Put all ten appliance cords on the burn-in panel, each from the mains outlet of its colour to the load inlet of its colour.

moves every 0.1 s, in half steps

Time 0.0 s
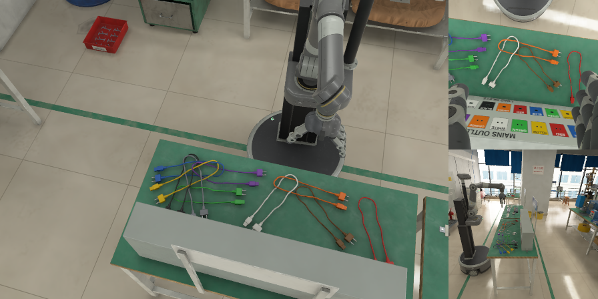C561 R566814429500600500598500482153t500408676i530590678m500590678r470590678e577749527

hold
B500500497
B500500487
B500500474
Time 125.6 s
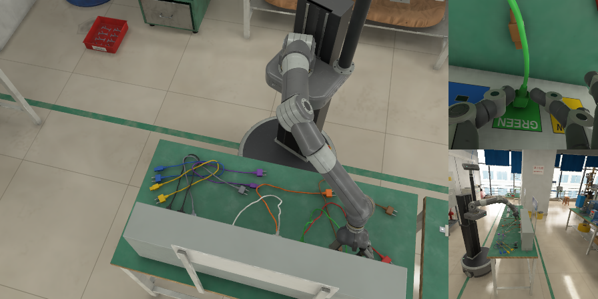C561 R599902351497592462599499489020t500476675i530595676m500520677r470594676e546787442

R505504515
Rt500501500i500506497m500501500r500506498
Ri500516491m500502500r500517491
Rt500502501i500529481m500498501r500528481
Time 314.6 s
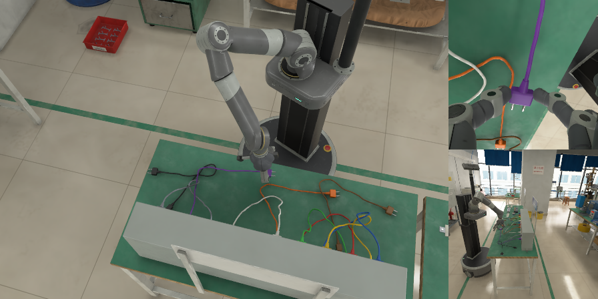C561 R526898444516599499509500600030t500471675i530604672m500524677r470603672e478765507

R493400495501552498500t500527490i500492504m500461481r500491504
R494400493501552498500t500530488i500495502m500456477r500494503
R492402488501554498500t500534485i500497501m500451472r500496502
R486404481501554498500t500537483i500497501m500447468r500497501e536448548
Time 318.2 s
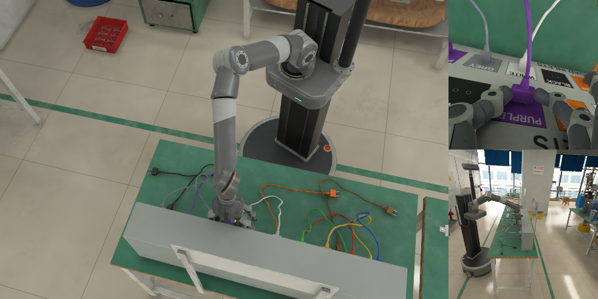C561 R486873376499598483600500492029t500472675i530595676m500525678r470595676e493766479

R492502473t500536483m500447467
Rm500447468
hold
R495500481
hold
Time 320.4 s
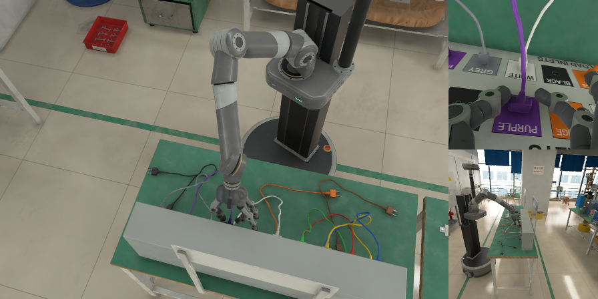C561 R488874383494592462599501486034t500470674i530595676m500527677r470595676e491757492

Ri500517491r500517491
Rt500500502i500525483m500498501r500525483
Rt500503501m500495500
R499500497i500511491m500494500
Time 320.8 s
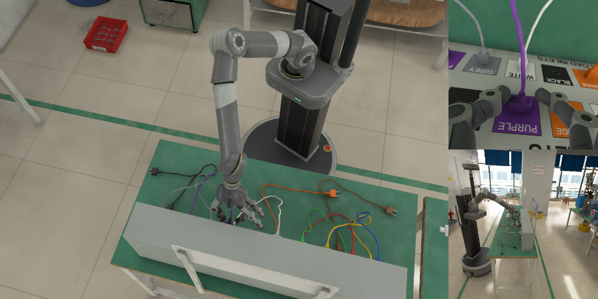C561 R488874383494592462599500485033t500470676i530620661m500526678r470621660e491757492

Rt500505500m500494500
Rt500505500m500495500
Rt500505500m500494500
Rt500505500m500494500
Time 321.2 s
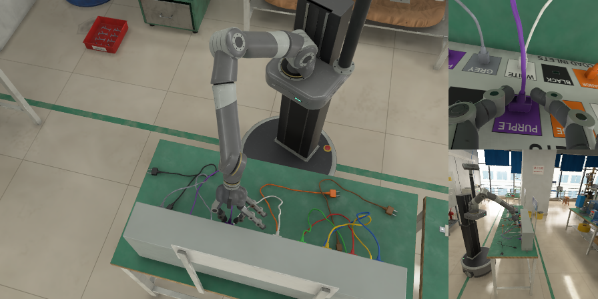C561 R488874382494592462599500485021t500475676i530624657m500520678r470624657e491757492

Rt500505500m500494500
Rt500505500m500494500
Rt500505500m500494500
Rt500505500m500494499
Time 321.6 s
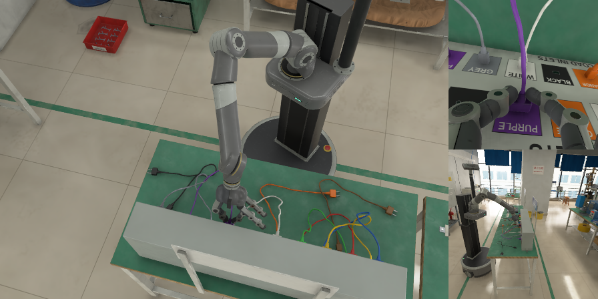C561 R488874382494593462599500485009t500481676i530624657m500513679r470624657e491757492

Rt500502500m500499499
Rt500511495i500499501m500480490r500498502
Rt500525487i500495504m500461476r500494505
Rt500535479i500492507m500448461r500493506
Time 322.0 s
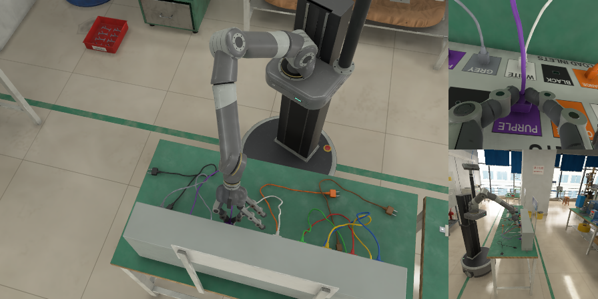C561 R488874382494593463599500485004t500483675i530621660m500510677r470621661e491757492

Ri500493506r500492506
Ri500492506m500450462r500492506
Ri500492506r500492506
R499498497i500493505r500492505
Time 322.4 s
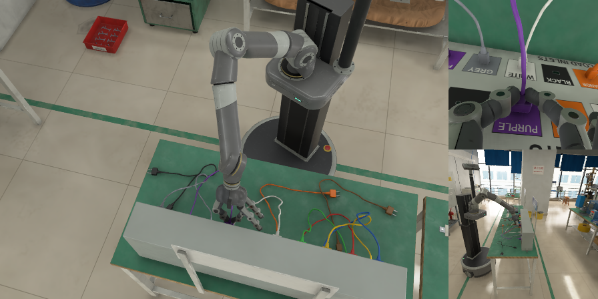C561 R488874382494593463599500485003t500484675i530612668m500510677r470611668e491757492

R499498493i500493504r500492505
R499498487i500496503r500492505
R498498480i500496503r500492505
R498498473
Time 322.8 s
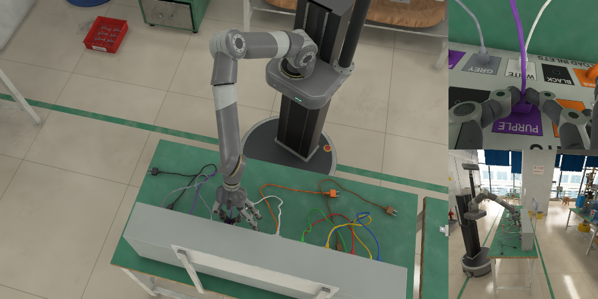C561 R488875381494593463599500485003t500484674i530606671m500511677r470601674e491758491

R497498471t500533481i500501499r500497501
R496496468
R497498466r500499500
Rr500497501
hold
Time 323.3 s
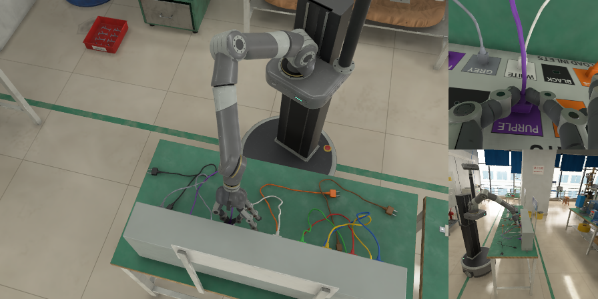C561 R488875381494593464599500484003t500484674i530603673m500511677r470597675e491759489

Rr500496501
R498498469
R498498484
R498498499i500504498m500450463
R499498502t500526486i500508495m500459473r500507497
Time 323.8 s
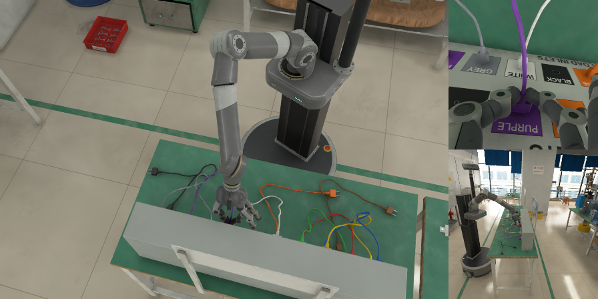C561 R488874381494593463599500485003t500484674i530604673m500511677r470594676e491758491

Rt500510496i500515489m500483491r500515492
R500498500t500498501i500511492m500504500r500522488
Rt500496502i500507494m500507501r500518489
Rt500496502i500508493m500507501r500515489
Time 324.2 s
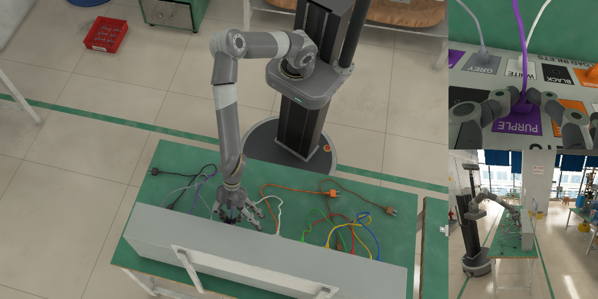C561 R488874382494593462599500485010t500482675i530617664m500515678r470617664e491757491

Rt500496501i500508493m500505500r500506494
Rm500502500
R499498502t500495501m500502500r500505496
R497482516t500485500m500510500r500505496
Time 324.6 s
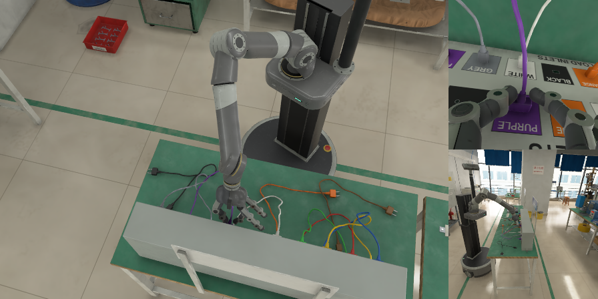C561 R488874382494592462599500485017t500479676i530624657m500519678r470619662e491757491

R495464533t500480499m500514500
R473462547t500488499r500503497
R446474555500502500500t500502500m500501500r500502498
R425494553501504498500t500507500m500496500
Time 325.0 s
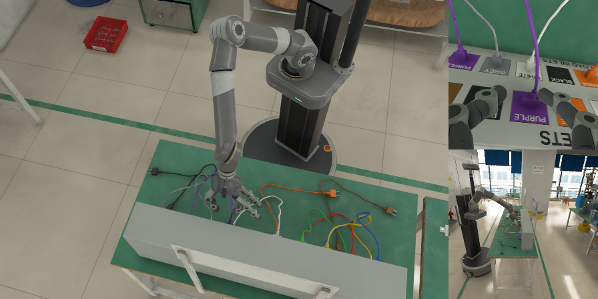C561 R482867391493592462599501485044t500464676i530625657m500531678r470624658e490751501

R415512547501506498500
R410522538e462530538
R411524536500504500500e461534536
R410522538500506500500e466532533
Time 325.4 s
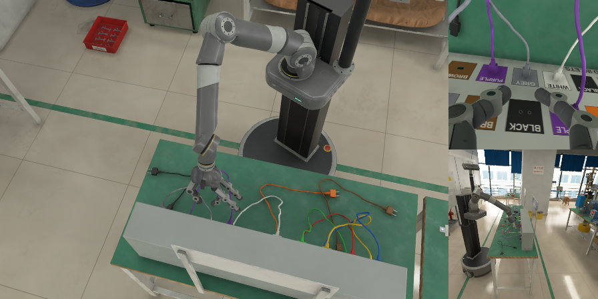C561 R463871400493592463598500481034t500470676i530625657m500527678r470625657e482757510

R411522541
R414522544500504500500
R414522548500506500500
R419524553
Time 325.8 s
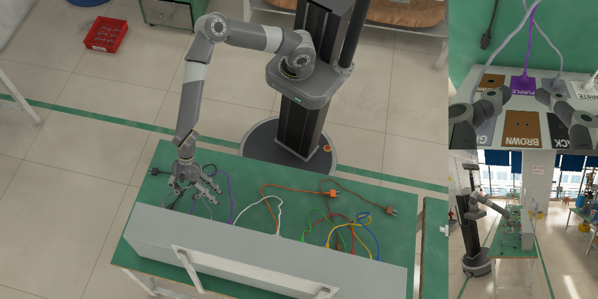C561 R443876410492593463598500478033t500471676i530625657m500527678r470625657e476764518

R423526554500504500500
R427538549500506500500
R435554542
R457576525499504502500
